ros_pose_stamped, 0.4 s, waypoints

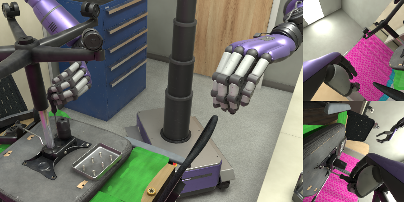R 433 -725 916, 54 -81 -23, 84 54 8, 26, tips 27 55 217, 37 106 219, 7 109 219, -22 103 212, -48 107 191. L 952 -256 1123, 31 -46 -83, -19 83 -53, 30, tips 26 -54 218, 37 -110 219, 7 -110 219, -22 -111 213, -48 -115 191. Camera 1647 -705 1605, -81 26 -52, 29 96 2
right_pose: {position: {x: 0.4325, y: -0.7252, z: 0.9158}, orientation: {x: 0.397, y: 0.675, z: -0.270, w: 0.560}}
right_gripper: {position: 0.0262}
right_thumb: {thumb_x: 0.0267, thumb_y: 0.0552, thumb_z: 0.2173}
right_index: {index_x: 0.0366, index_y: 0.1062, index_z: 0.2192}
right_middle: {middle_x: 0.0070, middle_y: 0.1089, middle_z: 0.2190}
right_ring: {ring_x: -0.0216, ring_y: 0.1034, ring_z: 0.2121}
right_little: {little_x: -0.0483, little_y: 0.1065, little_z: 0.1909}
left_pose: {position: {x: 0.9516, y: -0.2559, z: 1.1229}, orientation: {x: -0.137, y: 0.948, z: -0.259, w: 0.128}}
left_gripper: {position: 0.0298}
left_thumb: {thumb_x: 0.0259, thumb_y: -0.0538, thumb_z: 0.2179}
left_index: {index_x: 0.0365, index_y: -0.1098, index_z: 0.2195}
left_middle: {middle_x: 0.0072, middle_y: -0.1097, middle_z: 0.2188}
left_ring: {ring_x: -0.0217, ring_y: -0.1112, ring_z: 0.2128}
left_little: {little_x: -0.0480, little_y: -0.1146, little_z: 0.1911}

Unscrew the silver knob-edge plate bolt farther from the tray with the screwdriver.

right_pose: {position: {x: 0.4355, y: -0.7224, z: 0.9164}, orientation: {x: 0.494, y: 0.608, z: -0.347, w: 0.515}}
right_gripper: {position: 0.0116}
right_thumb: {thumb_x: 0.0302, thumb_y: 0.0831, thumb_z: 0.2083}
right_index: {index_x: 0.0355, index_y: 0.0863, index_z: 0.2123}
right_middle: {middle_x: 0.0073, middle_y: 0.1050, middle_z: 0.2174}
right_ring: {ring_x: -0.0213, ring_y: 0.1005, ring_z: 0.2111}
right_little: {little_x: -0.0485, little_y: 0.1073, little_z: 0.1909}
left_pose: {position: {x: 0.9521, y: -0.2557, z: 1.1226}, orientation: {x: -0.137, y: 0.948, z: -0.259, w: 0.128}}
left_gripper: {position: 0.0299}
left_thumb: {thumb_x: 0.0260, thumb_y: -0.0538, thumb_z: 0.2180}
left_index: {index_x: 0.0365, index_y: -0.1102, index_z: 0.2199}
left_middle: {middle_x: 0.0072, middle_y: -0.1099, middle_z: 0.2189}
left_ring: {ring_x: -0.0217, ring_y: -0.1111, ring_z: 0.2128}
left_little: {little_x: -0.0479, little_y: -0.1151, little_z: 0.1911}
